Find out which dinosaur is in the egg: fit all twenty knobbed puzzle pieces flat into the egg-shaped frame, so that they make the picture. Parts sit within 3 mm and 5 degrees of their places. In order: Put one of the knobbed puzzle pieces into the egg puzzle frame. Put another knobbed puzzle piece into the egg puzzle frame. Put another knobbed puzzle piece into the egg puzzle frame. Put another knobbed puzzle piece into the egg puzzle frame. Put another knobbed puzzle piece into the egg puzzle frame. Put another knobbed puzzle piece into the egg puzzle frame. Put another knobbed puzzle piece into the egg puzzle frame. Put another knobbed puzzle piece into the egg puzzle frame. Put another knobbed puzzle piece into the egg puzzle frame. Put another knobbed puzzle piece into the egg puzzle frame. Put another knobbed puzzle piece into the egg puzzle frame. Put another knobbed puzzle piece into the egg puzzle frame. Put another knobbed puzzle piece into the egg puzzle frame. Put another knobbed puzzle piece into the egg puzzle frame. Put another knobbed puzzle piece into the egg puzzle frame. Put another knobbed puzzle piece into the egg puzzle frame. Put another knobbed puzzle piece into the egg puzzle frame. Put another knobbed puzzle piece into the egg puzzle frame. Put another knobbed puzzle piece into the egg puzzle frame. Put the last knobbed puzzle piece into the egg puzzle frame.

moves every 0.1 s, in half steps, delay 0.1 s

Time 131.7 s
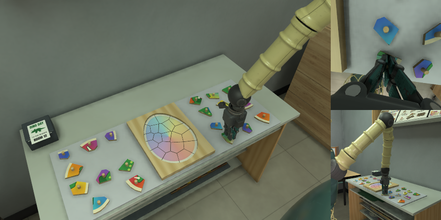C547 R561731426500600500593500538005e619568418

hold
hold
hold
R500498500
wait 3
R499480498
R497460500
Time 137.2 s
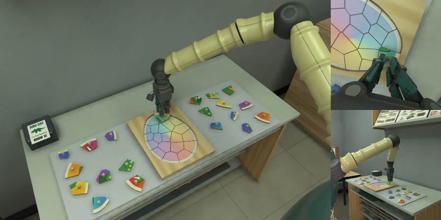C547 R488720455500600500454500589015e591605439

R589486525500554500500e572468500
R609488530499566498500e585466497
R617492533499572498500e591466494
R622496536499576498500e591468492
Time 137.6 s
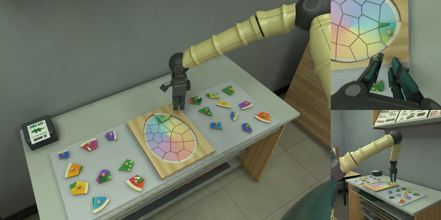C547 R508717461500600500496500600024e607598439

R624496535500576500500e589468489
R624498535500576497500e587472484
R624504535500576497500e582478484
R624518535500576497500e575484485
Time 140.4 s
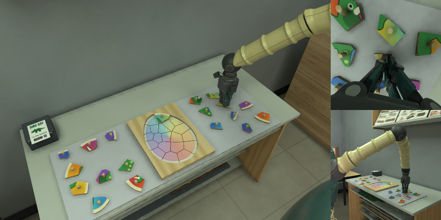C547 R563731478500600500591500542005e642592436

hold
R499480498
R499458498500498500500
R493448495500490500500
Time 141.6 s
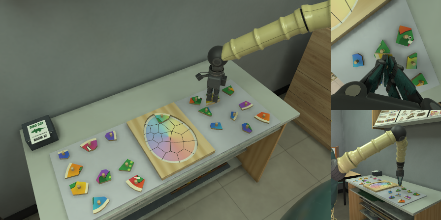C547 R543716468501600500522500597004e641593436

R427498466498402501500e461524519
R427498466500404500500e458524516
R424498465500402503500e452524515
R426500464498402501500e451524514
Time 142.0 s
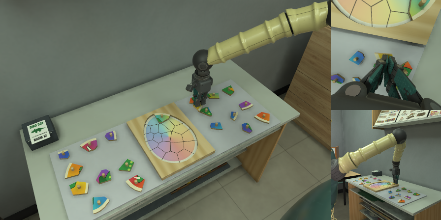C547 R527715461501600500451500587004e631597440

R426502464498404501500e448524514
R427504466500404503500e450526512
R430504466500404503500e450526510
R438510469500416500500e451526508
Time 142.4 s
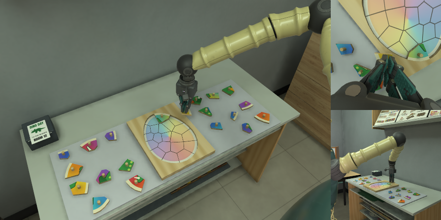C547 R511716453500600500405500532004e619603442

R446516475500430500500e456526507
R463518482498452501500
R479518489500472503500
R492516497501486502500
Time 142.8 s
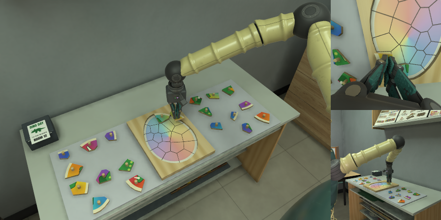C547 R501719448501600500401501486004e609608444

R497516497
R499514498
R500508500
hold
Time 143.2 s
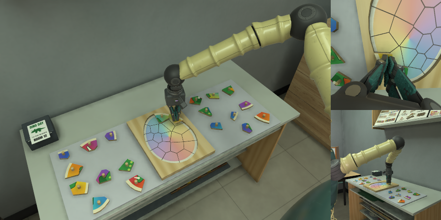C547 R501722448500600500402500482004e607609444

R503500500
hold
hold
R500506500500496500500
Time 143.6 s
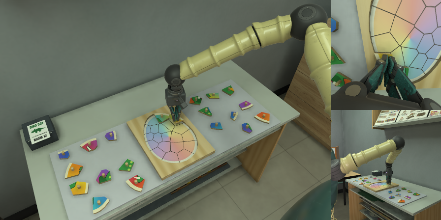C547 R501723448500600500402500482004e608610444

R501514502500494500500
R501520502500496500500
R500518500
R500514503
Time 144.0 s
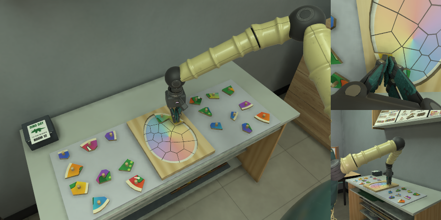C547 R501726448500600500402500480004e607611445

R500510506
hold
hold
hold
R499500498500500500509
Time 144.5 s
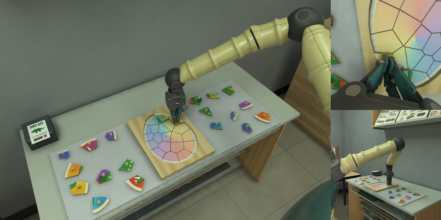C547 R501728449500600500402500479004e606612445

hold
hold
hold
R499488498
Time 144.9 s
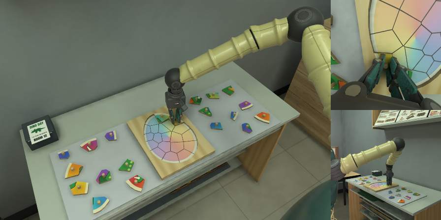C547 R501728449500600500402500479015e606612445

R499470498e513494499
R495460494e511488498
R490464485
R475472466500500500509
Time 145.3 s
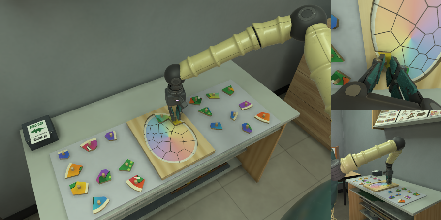C547 R500722448500600500402500480015e608611445

R461482447
R446488427e442484482
R432492408e426486477
R426494398500502500500e417486472
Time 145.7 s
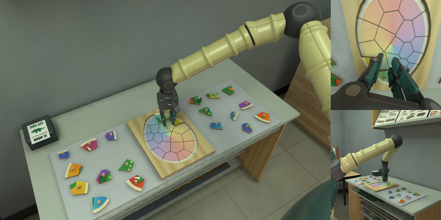C547 R491718435500600500402500480024e600606442

R423494395e410486467
R423496397e410488465
R424496399e412492460
R424498396e411494456
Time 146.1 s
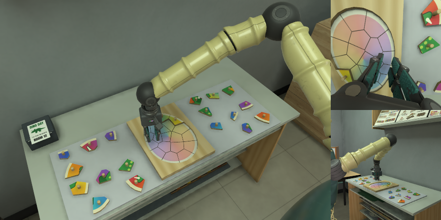C547 R474717412500600500402500480024e581603434

R423496395500502500500e411498453
R423498397e411500450
R423502397e414504448
R423502397e416506444
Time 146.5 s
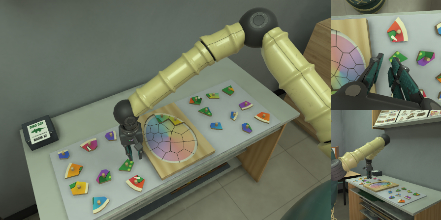C547 R458717390501600501402501481024e561602424

R424502396498502501500e417508440
R426506398e418514437
R423516397e416522432
R428524406e422528436
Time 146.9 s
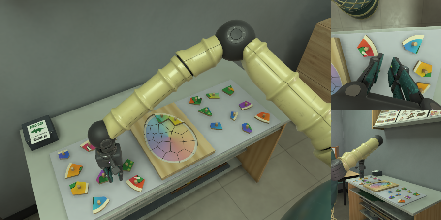C547 R441718367501600500402501482024e542605410

R439524418e436526442
R456522438500502503500e453522456
R471522461e469518471
R484518479e482514486
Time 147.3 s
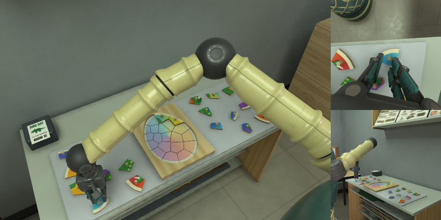C547 R430723350501600500401501483024e527611397

Re495508497
hold
hold
hold
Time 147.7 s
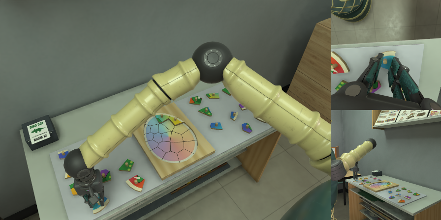C547 R428725349500600500401500483024e525613395

hold
R501510502
R503522500500500500496
R504524499
R502520499
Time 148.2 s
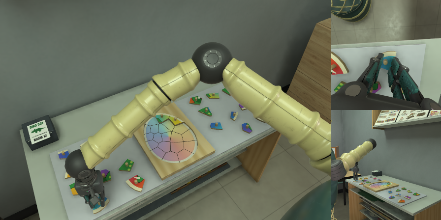C547 R429727349500600500401500483020e525613395

R500512500
R500508500
hold
hold
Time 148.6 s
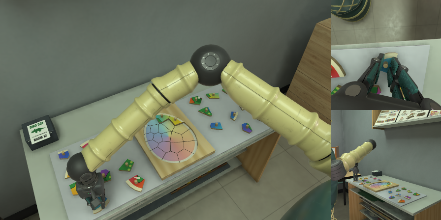C547 R429730349500600500401500483020e524615395

R500500500500500500487
hold
hold
R500500497500500500497
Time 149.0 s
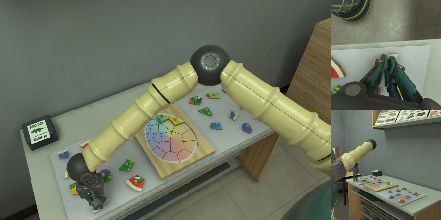C547 R429731349500600500401500483006e524615395

hold
hold
hold
hold
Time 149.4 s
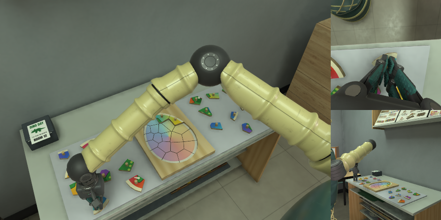C547 R429731348500600500401500483004e524615394

hold
R501498502
hold
R501500502
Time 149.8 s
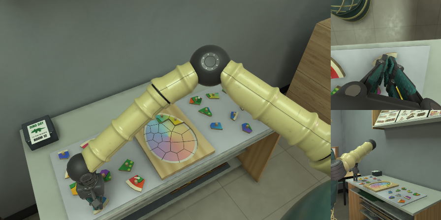C547 R429731348500600500401500483004e524615395

hold
hold
R502478499
R501458502e511478504
